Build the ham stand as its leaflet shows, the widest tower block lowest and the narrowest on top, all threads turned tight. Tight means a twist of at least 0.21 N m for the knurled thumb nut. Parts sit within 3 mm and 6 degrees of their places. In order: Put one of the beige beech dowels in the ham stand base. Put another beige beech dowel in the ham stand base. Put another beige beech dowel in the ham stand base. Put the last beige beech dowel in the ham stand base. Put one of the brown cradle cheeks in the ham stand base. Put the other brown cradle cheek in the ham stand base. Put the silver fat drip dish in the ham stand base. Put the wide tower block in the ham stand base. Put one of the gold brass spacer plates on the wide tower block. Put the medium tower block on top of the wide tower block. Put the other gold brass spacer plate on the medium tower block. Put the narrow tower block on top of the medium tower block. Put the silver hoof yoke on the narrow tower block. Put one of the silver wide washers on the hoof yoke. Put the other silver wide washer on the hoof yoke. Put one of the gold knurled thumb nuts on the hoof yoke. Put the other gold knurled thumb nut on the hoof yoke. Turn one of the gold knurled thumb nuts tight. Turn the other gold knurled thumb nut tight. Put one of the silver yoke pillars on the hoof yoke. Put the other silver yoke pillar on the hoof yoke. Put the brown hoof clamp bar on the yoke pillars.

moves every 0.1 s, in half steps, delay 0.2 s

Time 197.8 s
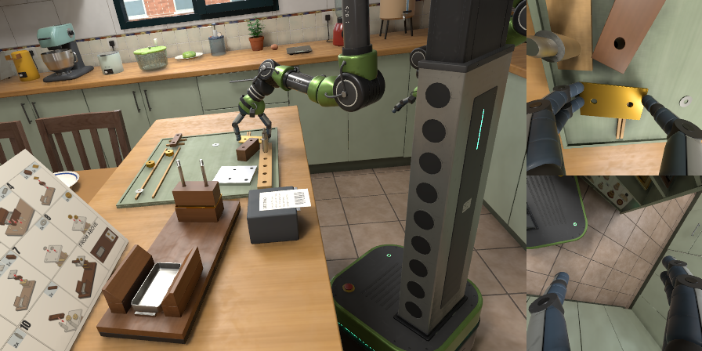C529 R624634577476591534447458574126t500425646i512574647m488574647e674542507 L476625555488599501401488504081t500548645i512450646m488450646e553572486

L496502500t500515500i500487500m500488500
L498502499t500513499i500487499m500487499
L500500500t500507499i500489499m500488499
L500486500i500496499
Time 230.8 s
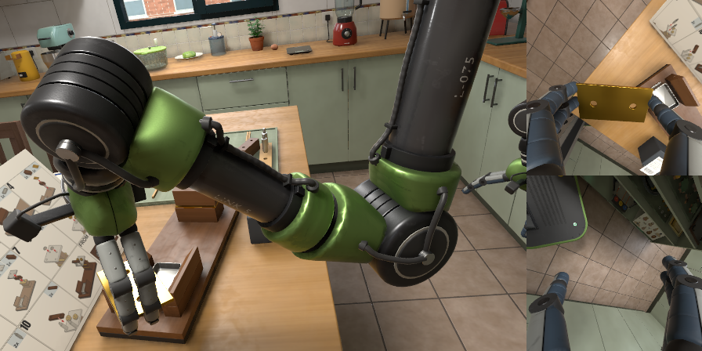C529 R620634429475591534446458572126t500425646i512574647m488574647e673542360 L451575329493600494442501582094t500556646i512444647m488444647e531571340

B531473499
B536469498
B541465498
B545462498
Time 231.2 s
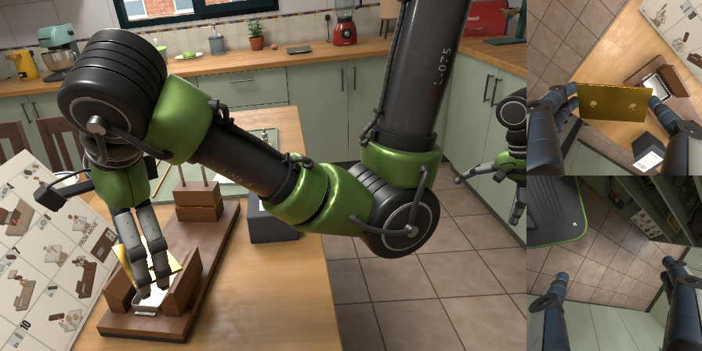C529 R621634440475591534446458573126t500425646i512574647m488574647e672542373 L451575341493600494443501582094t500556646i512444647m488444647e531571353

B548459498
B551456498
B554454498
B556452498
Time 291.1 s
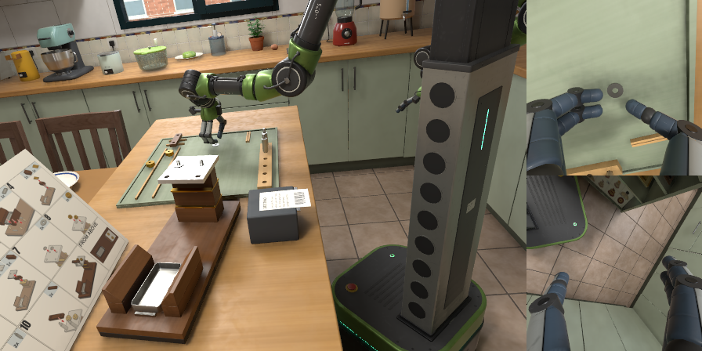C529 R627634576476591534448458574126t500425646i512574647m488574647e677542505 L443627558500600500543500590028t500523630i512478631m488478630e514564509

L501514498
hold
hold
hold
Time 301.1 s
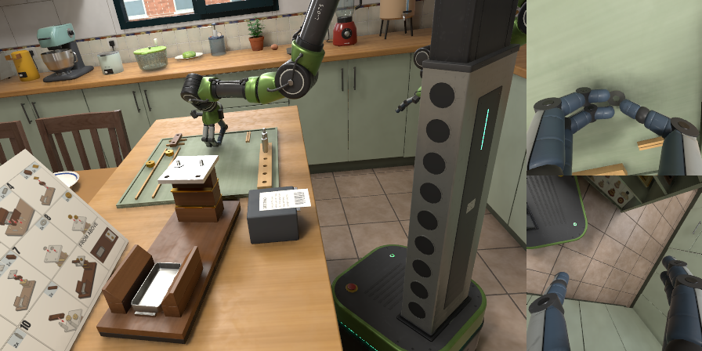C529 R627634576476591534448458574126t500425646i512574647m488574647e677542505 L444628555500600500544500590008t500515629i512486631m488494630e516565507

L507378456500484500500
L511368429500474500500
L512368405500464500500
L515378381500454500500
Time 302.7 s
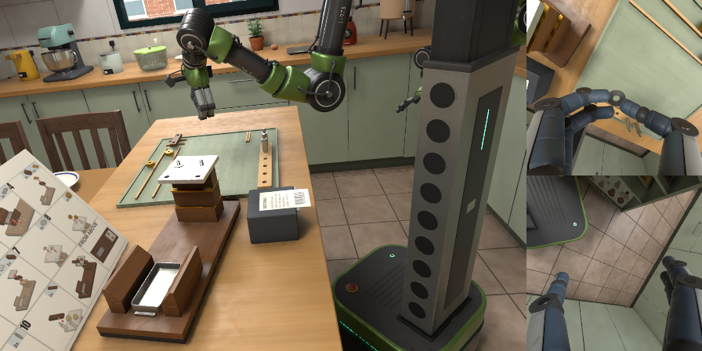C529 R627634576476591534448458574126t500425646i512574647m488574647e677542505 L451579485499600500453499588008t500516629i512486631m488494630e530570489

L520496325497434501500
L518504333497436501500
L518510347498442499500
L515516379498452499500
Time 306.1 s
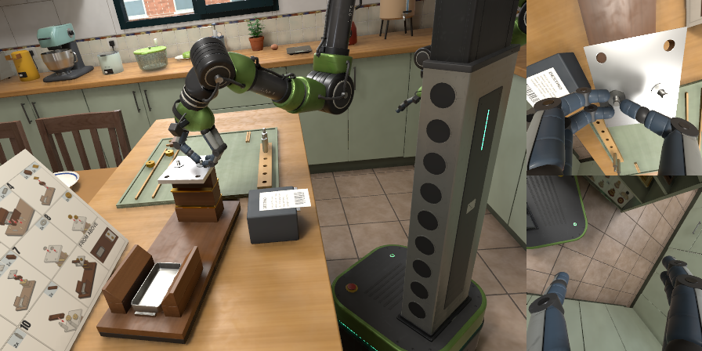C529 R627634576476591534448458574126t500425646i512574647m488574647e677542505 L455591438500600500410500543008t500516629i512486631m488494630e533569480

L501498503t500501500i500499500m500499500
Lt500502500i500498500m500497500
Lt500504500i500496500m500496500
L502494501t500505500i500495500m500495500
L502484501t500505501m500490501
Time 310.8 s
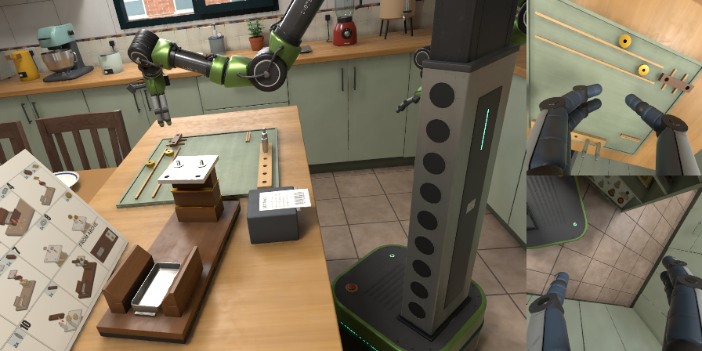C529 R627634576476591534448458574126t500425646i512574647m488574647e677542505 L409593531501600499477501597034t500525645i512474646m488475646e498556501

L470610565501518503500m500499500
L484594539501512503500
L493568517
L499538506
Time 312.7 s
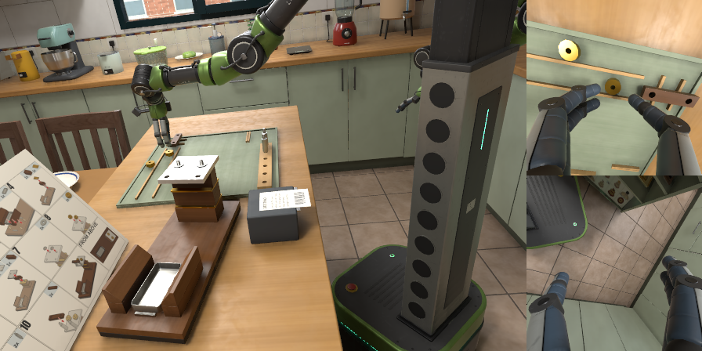C529 R627634576476591534448458574126t500425646i512574647m488574647e677542505 L402616547500600500493500600039t500529645i512473646m488473647e486545509

L503530499500518500500
L503542499500520500500
L504546500500516500500
L503542499500510500500
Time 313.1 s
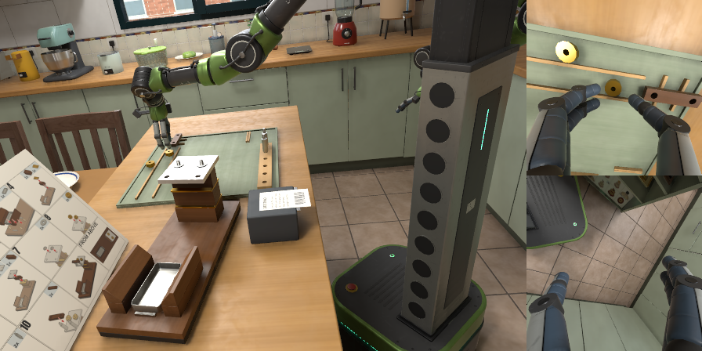C529 R627634576476591534448458574126t500425646i512574647m488574647e677542505 L402618547500600500496500600039t500529645i512473646m488473647e484543510

L505530498
hold
hold
L503500499
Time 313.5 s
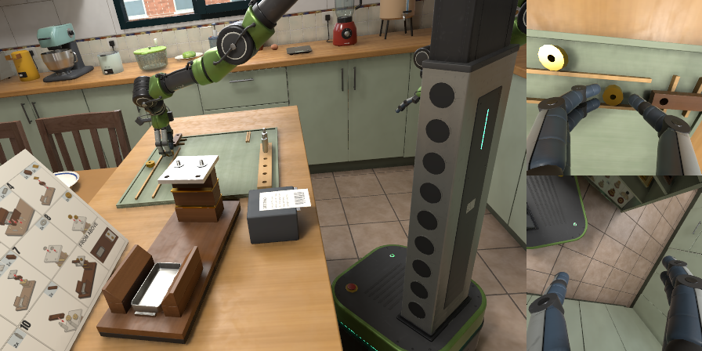C529 R627634576476591534448458574126t500425646i512574647m488574647e677542505 L402624547500600500503500600039t500529645i512473646m488473647e479537511

hold
hold
hold
Lt500496500i500504500m500504500
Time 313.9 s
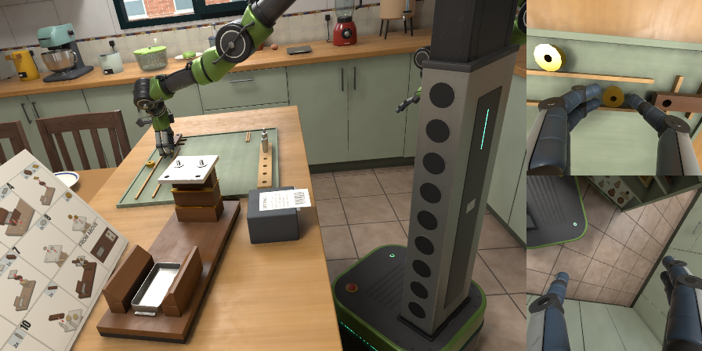C529 R627634576476591534448458574126t500425646i512574647m488574647e677542505 L402626547500600500504500600039t500529645i512473646m488473647e479537511

Lt500495500i500505500m500505500
hold
Lt500495500i500505500m500505500
Lt500495500i500505500m500505500
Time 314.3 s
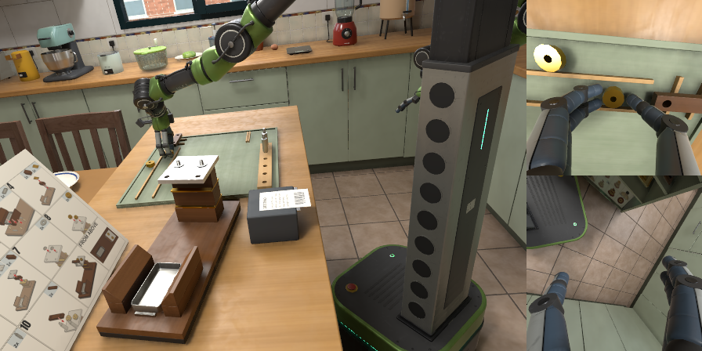C529 R627634576476591534448458574126t500425646i512574647m488574647e677542505 L402626547500600500504500600032t500525645i512476646m488476647e479537511

Lt500495500m500505500
Lt500495500i500505500m500505500
Lt500501500i500499500m500505500
Lt500496499i500503499m500503499
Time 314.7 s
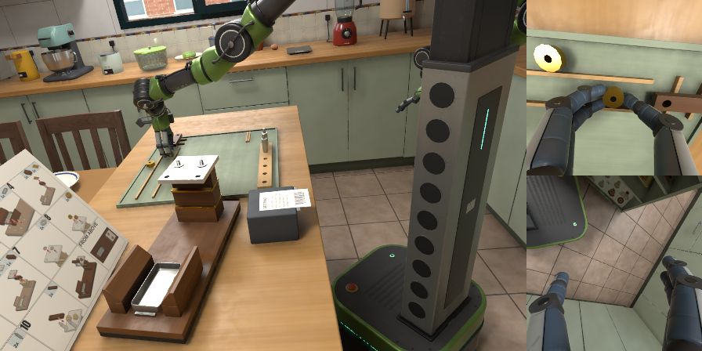C529 R627634576476591534448458574126t500425646i512574647m488574647e677542505 L402626547500600500504500600023t500521646i512480647m488481647e479537511

Lt500486494i500511496m500509496
Lt500478490i500517494m500514494
Lt500483493i500514496m500512496
Li500514495m500512496
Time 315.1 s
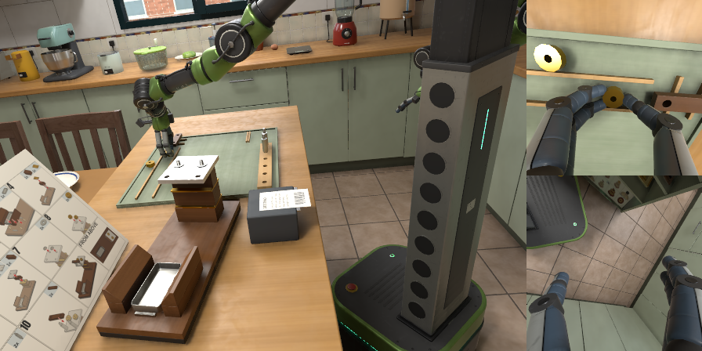C529 R627634576476591534448458574126t500425646i512574647m488574647e677542505 L402626547500600500504500600020t500519645i512481646m488483646e479537511

Li500515494
Lt500484494i500516494m500513495
Lm500514495
Lt500483493i500516494
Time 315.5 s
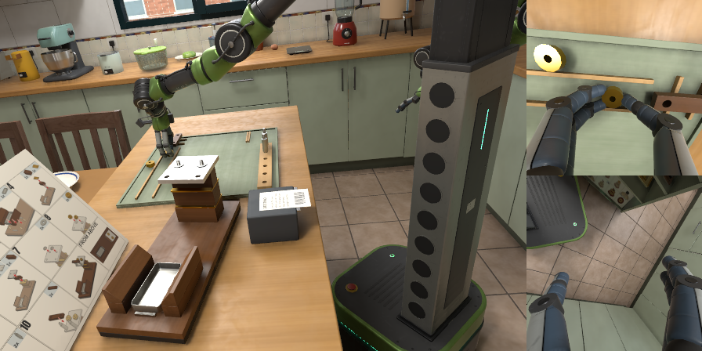C529 R627634576476591534448458574126t500425646i512574647m488574647e677542505 L402626547500600500504500600019t500518644i512480646m488483646e479537511

Li500517494
Lt500482493
L503494499i500518493m500515494
L503476499t500481492
L503454499m500516494
L507416490500496500500t500480492i500519493
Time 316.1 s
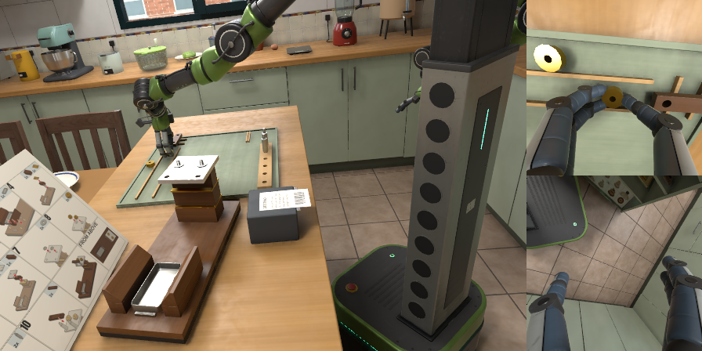C529 R627634576476591534448458574126t500425646i512574647m488574647e677542505 L402626547500600500504500600019t500518644i512481646m488483646e479537511

L511384479500490500500m500516493
L522364455500480500500t500479491i500520492m500517493
L529354432500470500500
L539360405498458499500
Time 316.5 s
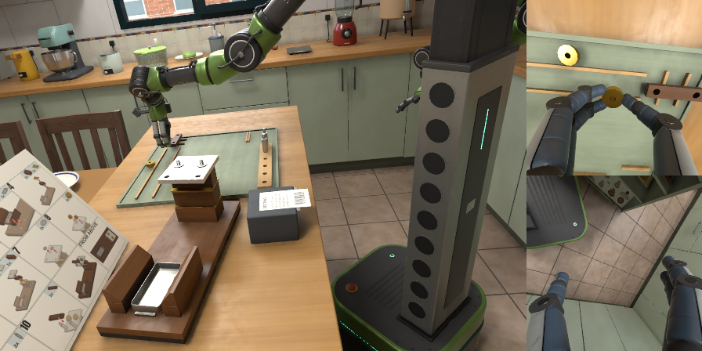C529 R627634576476591534448458574126t500425646i512574647m488574647e677542505 L402614545500600500501500600018t500518644i512481646m488483646e484543509

L547372387498450499500
L553388370498442499500
L556402360498436499500
L561416351496432498500
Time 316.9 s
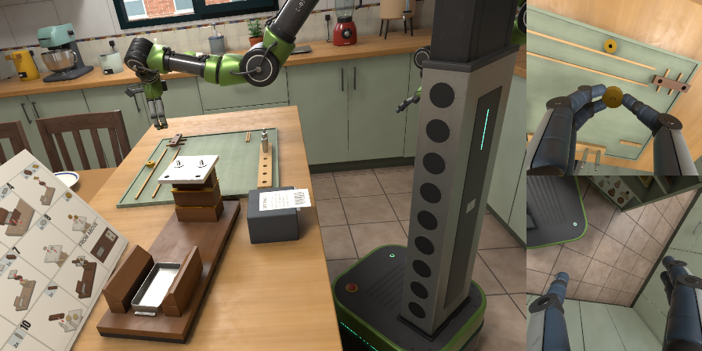C529 R627634576476591534448458574126t500425646i512574647m488574647e677542505 L407594532500600500481500598018t500518644i512481646m488484646e493552503

L562428345497430496500
L564440341497428496500
L563448339499426497500
L564456337499426497500
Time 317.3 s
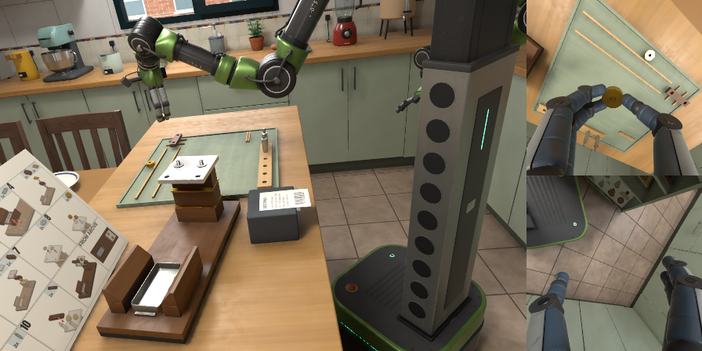C529 R627634576476591534448458574126t500425646i512574647m488574647e677542505 L415581509500600499448501586018t500518644i512481646m488483646e502559495

L563464334499424497500
L564472332497424496500
L564478332497424496500
L565486331497422496500
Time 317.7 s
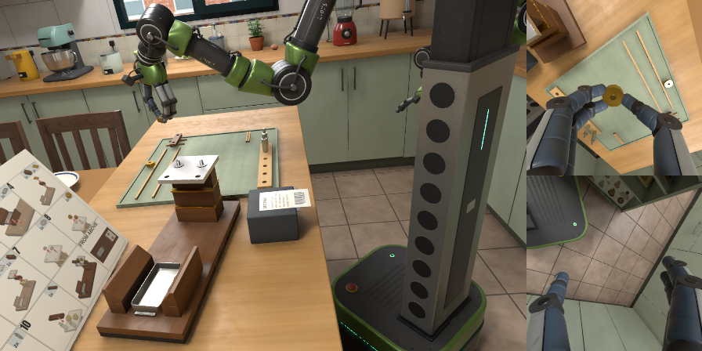C529 R627634576476591534448458574126t500425646i512574647m488574647e677542505 L424574485502600500420502560017t500518644i512481646m488485645e509562488

L564492332496424498500
L562500340496426498500
L557506354498432499500
L545514381499446497500i500521491m500514494
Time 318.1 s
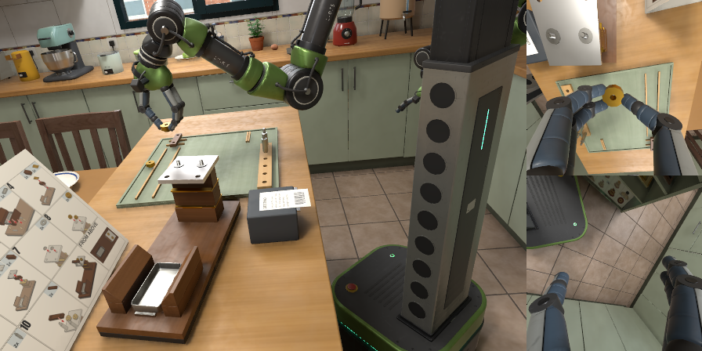C529 R627634576476591534448458574126t500425646i512574647m488574647e677542505 L432572462503600500404503528017t500518644i512481646m488485645e515564481

L533520411499460497500
L521518448
L511510474498488499500
hold
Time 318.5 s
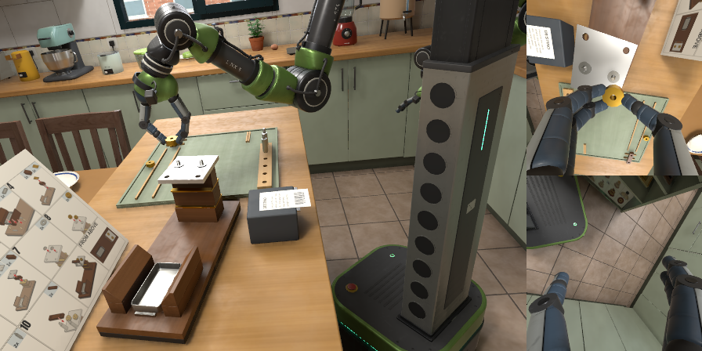C529 R627634576476591535448458574126t500425646i512574647m488574647e677542505 L439575441504600501400504496017t500518644i512481646m488485645e518565477

hold
hold
hold
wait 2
L501500503
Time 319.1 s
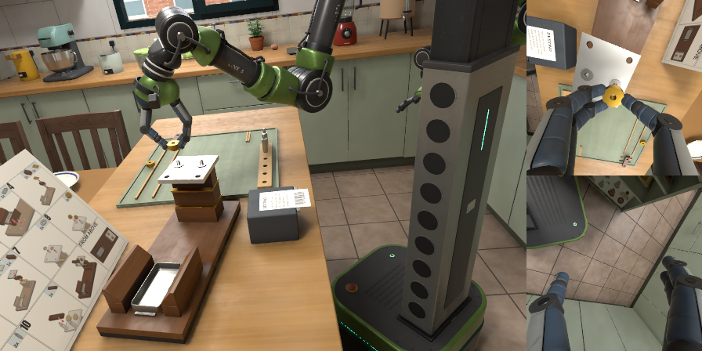C529 R627634576476591534448458574126t500425646i512574647m488574647e677542505 L440576439504600501400504492017t500518644i512481646m488485645e519565476

hold
hold
L501498503
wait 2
L502512505497500501500
L501524507496500500500
L502534510495500502500
L502532510
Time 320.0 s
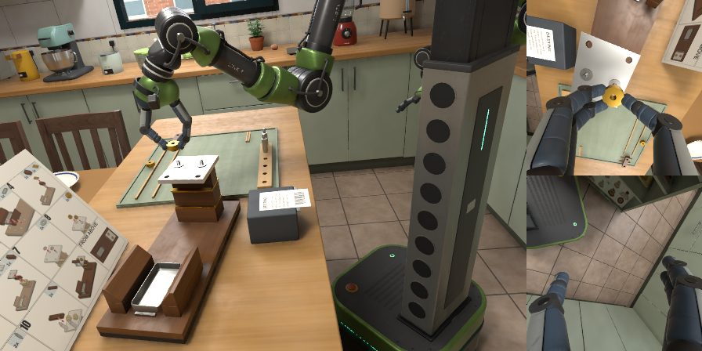C529 R627634576476591535448458574126t500425646i512574647m488574647e677542505 L440576439504600501400504492017t500518644i512481646m488485645e519565476

L501526507
L503522504
L502520501
L502520501
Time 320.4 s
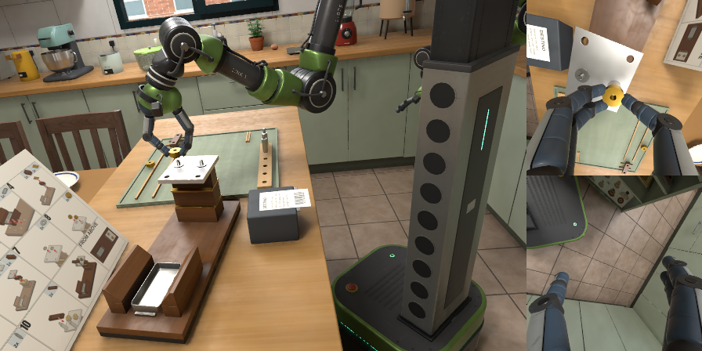C529 R627634576476591534448458574126t500425646i512574647m488574647e677542505 L440581440504600499400504492017t500518644i512481646m488485645e522566478

L502514501
hold
hold
hold
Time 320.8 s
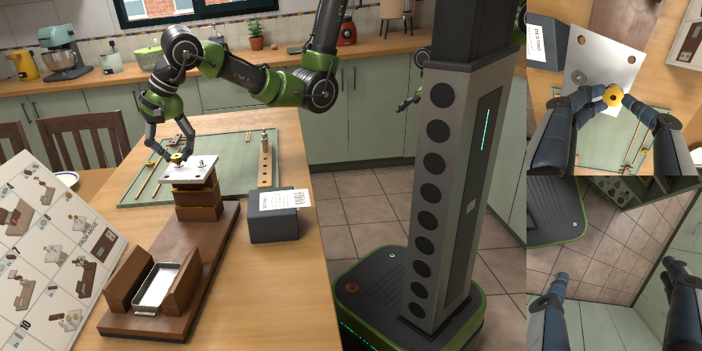C529 R627634576476591535448458574126t500425646i512574647m488574647e677542505 L440584440504600498400504492017t500518644i512481646m488485645e523567479

L501498503498510499500t500480492i500522491
L501498503498524499500
L503498504500550500500
L503498504500574500500
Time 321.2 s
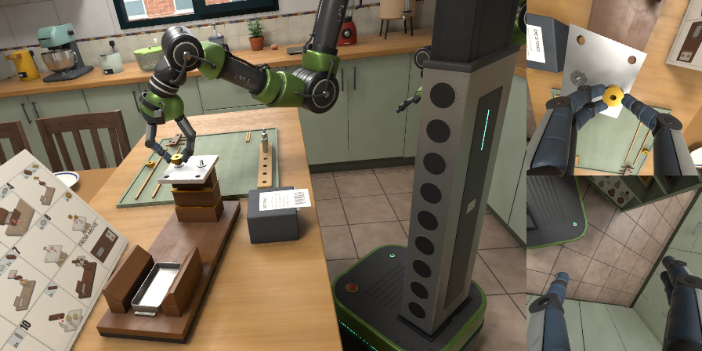C529 R627634576476591535448458574126t500425646i512574647m488574647e677542505 L440585440504600498400504494017t500518644i512481646m488485645e523567479

L504498505500602500500
L505498503500618500500
L505498503502622501500
L504498502502614501500
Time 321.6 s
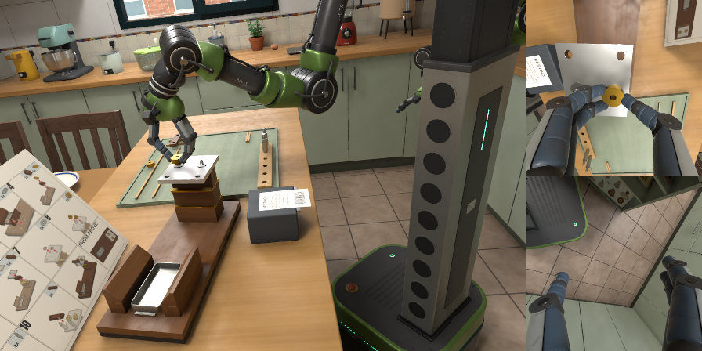C529 R627634576476591535448458574126t500425646i512574647m488574647e677542505 L440585440504600496403504525017t500518644i512481646m488485645e522566477

L504498502502590501500
L502498501502566501500
L501498503500540500500
L501498503500520500500
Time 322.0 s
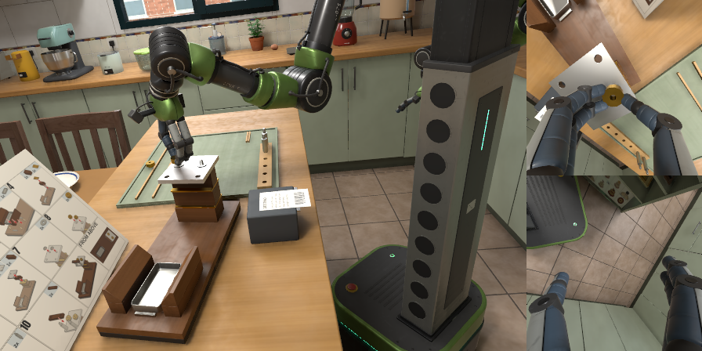C529 R627634576476591535448458574126t500425646i512574647m488574647e677542505 L441585440501600495438504578017t500518644i512481646m488485645e518564473

hold
hold
hold
hold
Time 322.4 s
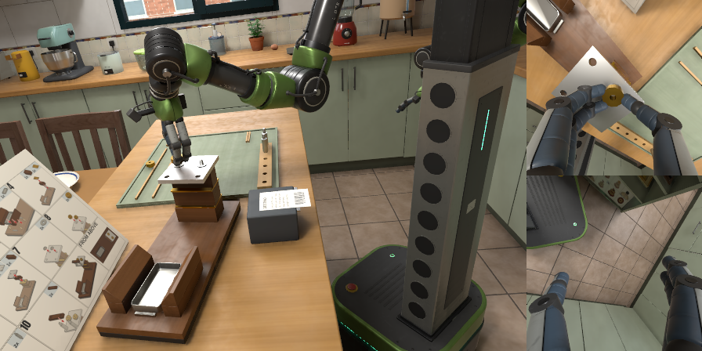C529 R627634576476591535448458574126t500425646i512574647m488574647e677542505 L441585440500600495448504585017t500518644i512480646m488485645e516563471

Lt500490497i500512496m500507498
Lt500501500i500501500m500501500
Lt500501500i500499500m500499500
Lt500503500i500498500m500498500
L499498502t500503500i500497500m500497500
L499494502
L499480502m500498499
L494464506499500502500
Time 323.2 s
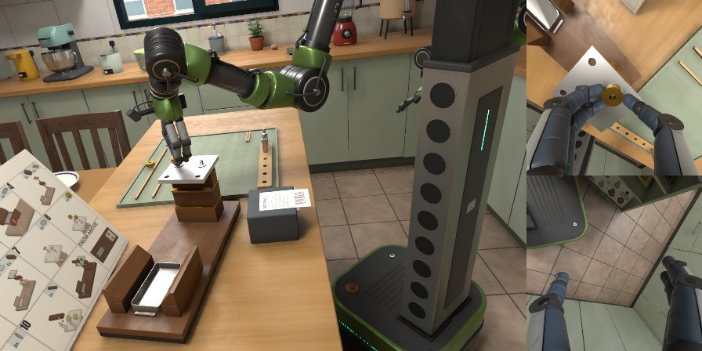C529 R627634576476591535448458574126t500425646i512574647m488574647e677542505 L441585440500600495448504585024t500521645i512477647m488482646e516563471

L481452528501504503500i500501500
L464452555500508504500m500499500
L447460592500516504500t500501500m500497501
L435470622501522503500t500502500
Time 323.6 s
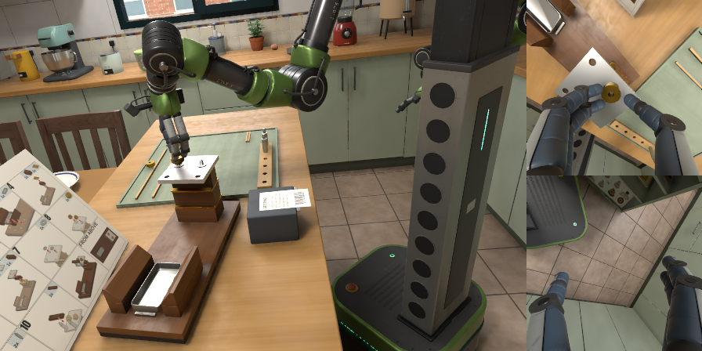C529 R627634576476591535448458574126t500425646i512574647m488574647e677542505 L440581441499600495448504585027t500522645i512476647m488480645e515562471

L429482641504528502500m500497501
L427490651504532502500
L423498654504534502500t500501501i500499500
L422504656502536501500
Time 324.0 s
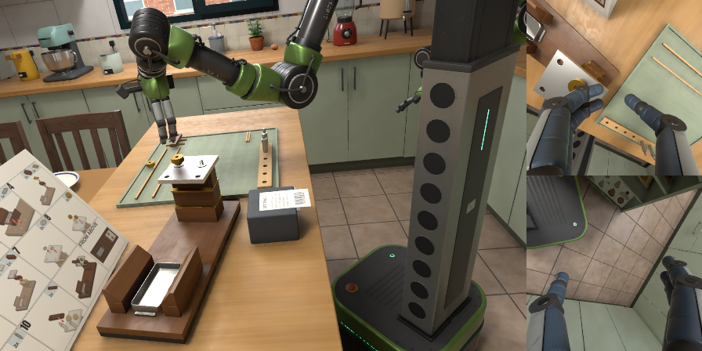C529 R627634576476591535448458574126t500425646i512574647m488574647e677542505 L431576457497600496457503590029t500524645i512477647m488478646e509560475

L418508654503536499500
L418512651503536499500
L414514649503536499500
L411516647503538499500
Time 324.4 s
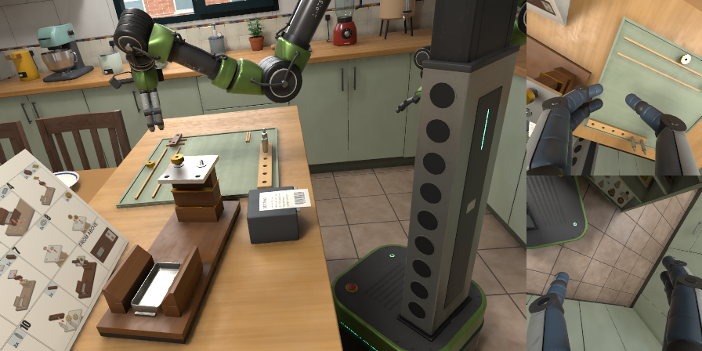C529 R627634576476591534448458574126t500425646i512574647m488574647e677542505 L419576480497600497474502597031t500525646i512476647m488477646e501557482

L409516646503538499500
L408514644501538498500
L413512637501536498500
L420508625501536498500
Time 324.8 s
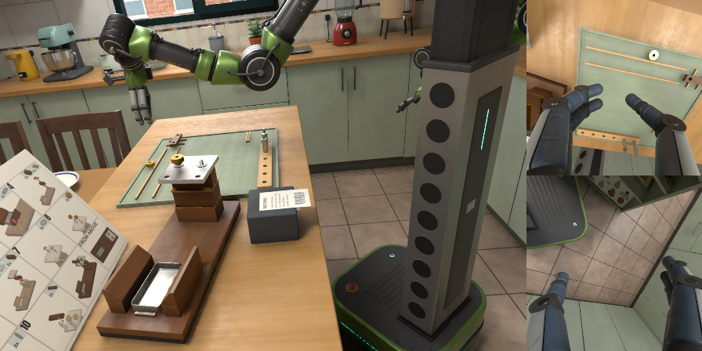C529 R627634576476591534448458574126t500425646i512574647m488574647e677542505 L406579503498600499493501600031t500525646i512476647m488477646e490550490

L437504602501530498500
L455498576502524501500
L474496545502514501500
L490496524
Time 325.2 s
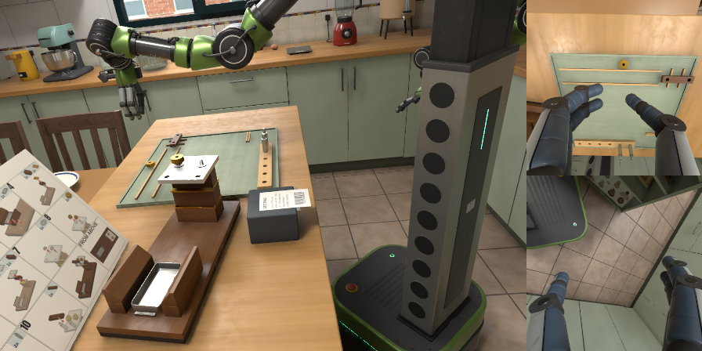C529 R627634576476591534448458574126t500425646i512574647m488574647e677542505 L393581523500600499512501599031t500525646i512476647m488477646e476536499

hold
hold
hold
hold
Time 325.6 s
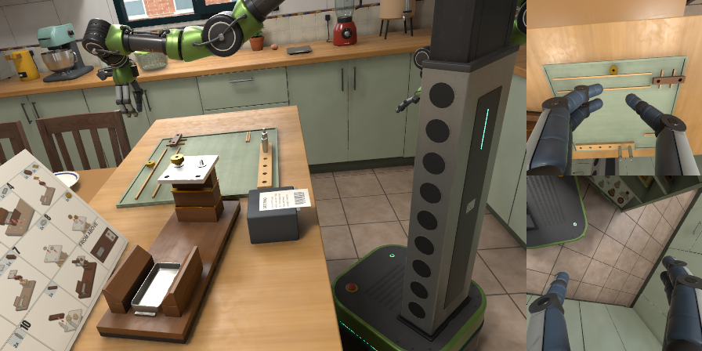C529 R627634576476591534448458574126t500425646i512574647m488574647e677542505 L390581528500600500518500598031t500525646i512476647m488477646e472530502

hold
hold
L504496497
hold
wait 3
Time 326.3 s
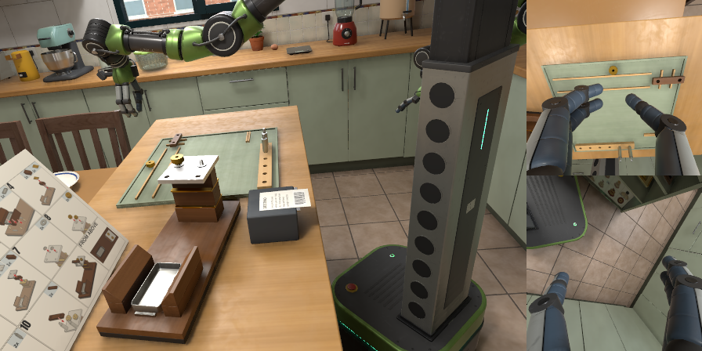C529 R627634576476591534448458574126t500425646i512574647m488574647e677542505 L390581528500600500518500598031t500525646i512476647m488477646e472530502

R503504499 L503502499
R503514499e502514501 L503512499e500514500
R503532499e502532501 L503530499e500530500
R502550501e499550502 L504548500e500548500
R502566501e498560504 L503564499e500556500
R502570501e498562504 L503566499e500558500
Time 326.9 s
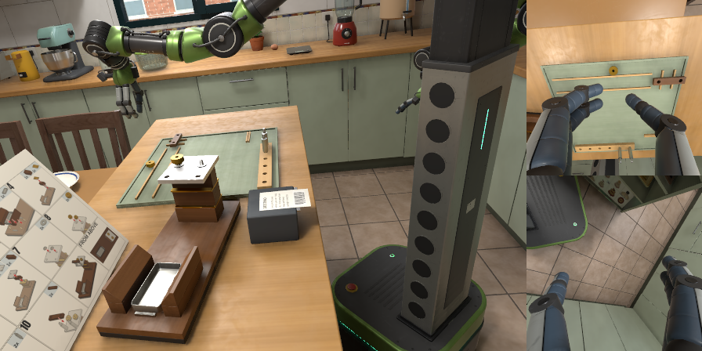C529 R627635576476591534448458574126t500425646i512574647m488574647e677544505 L389582528500600500518500598031t500525646i512476647m488477646e472532502

R503566499e499560502 L503562499e500558500
R504558500e500558500 L503556499e500558500
R504556500e501558498 L504554500e500558500
R504556500e502558501 L504554500e500558500
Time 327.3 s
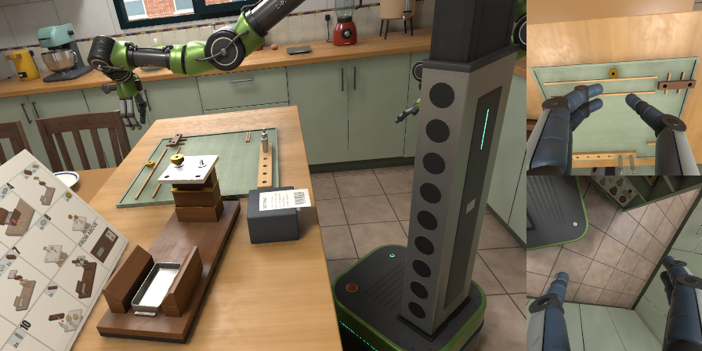C529 R627646576476591534448458574126t500425646i512574647m488574647e677553506 L389592528500600500518500598031t500525646i512476647m488477646e472540502

R503556499e502558501 L503554499e500556500
R503552499e503556499 L503548499e497556501
R503540499e504548497 L503536499e497550501
hold
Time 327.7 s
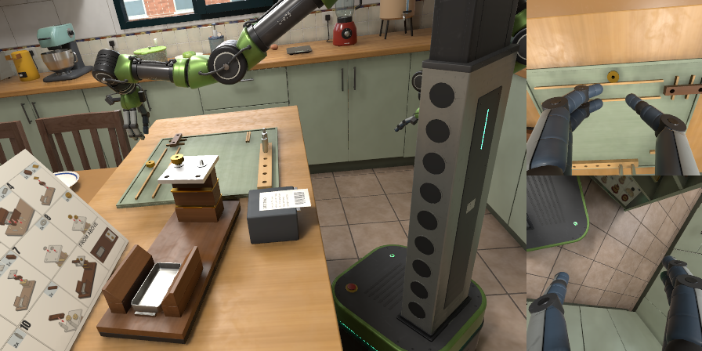C529 R627654576476591535448458574126t500425646i512574647m488574647e677561505 L390601528500600500518500598031t500525646i512476647m488477646e473549502

hold
hold
hold
L503520499
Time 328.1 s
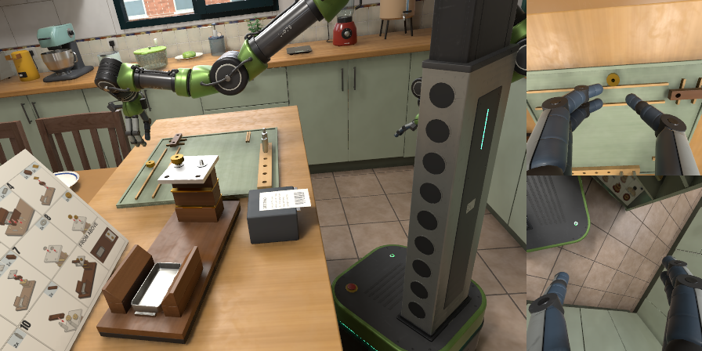C529 R627659576476591534448458574126t500425646i512574647m488574647e677567505 L390606528500600500518500598031t500525646i512476647m488477646e472556502

L503540499
R502500501 L503556499500502500500
L503558499
L503544499
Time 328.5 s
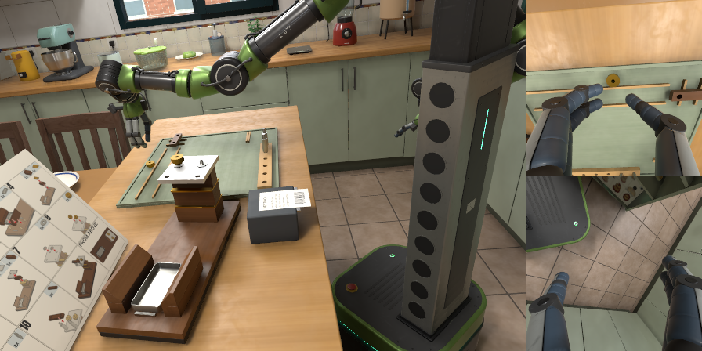C529 R627659576476591534448458574126t500425646i512574647m488574647e677567505 L390607528500600500518500598031t500525646i512476647m488477646e472556502

hold
hold
hold
hold
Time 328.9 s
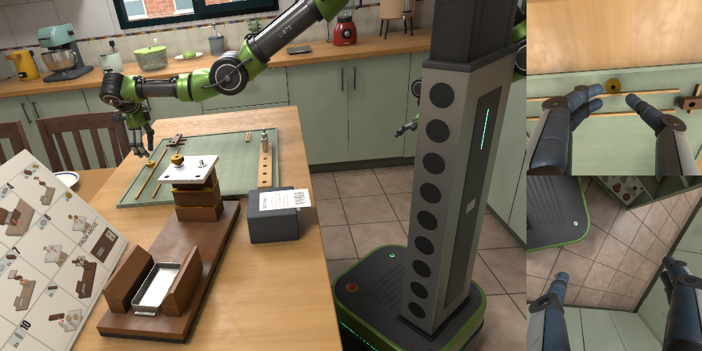C529 R627659576476591534448458574126t500425646i512574647m488574647e677567505 L390615528500600500519500598031t500525646i512476647m488477646e472555502

hold
L504510500
L504522500
L504536500
L503542499500498500500
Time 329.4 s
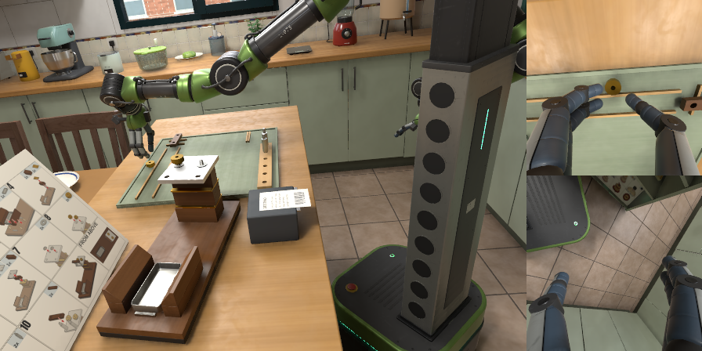C529 R627659576476591534448458574126t500425646i512574647m488574647e677567505 L390616528500600500519500598031t500525646i512476647m488477646e472555502

L502542501
L503538499
L503524499
L503512499
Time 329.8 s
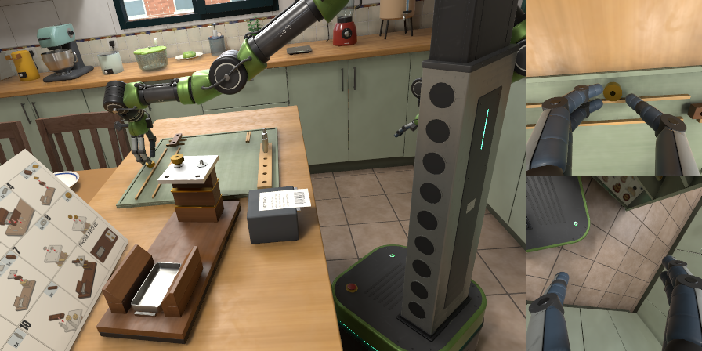C529 R627659576476591534448458574126t500425646i512574647m488574647e677567505 L390623528500600500518500598031t500525646i512476647m488477646e472555502

hold
hold
hold
hold
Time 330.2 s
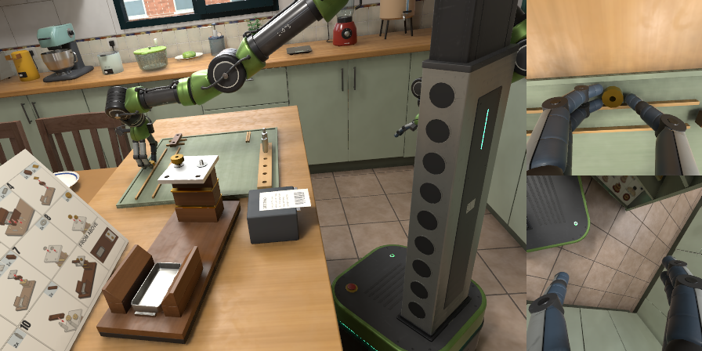C529 R627659576476591534448458574126t500425646i512574647m488574647e677567505 L390626528500600500518500598031t500525646i512476647m488477646e471554502

Lt500494500i500506500m500504501
hold
Lt500494500m500505500
Lt500499500i500506500m500506500
Lt500494498i500505498m500505498
Lt500485494i500511496m500511496
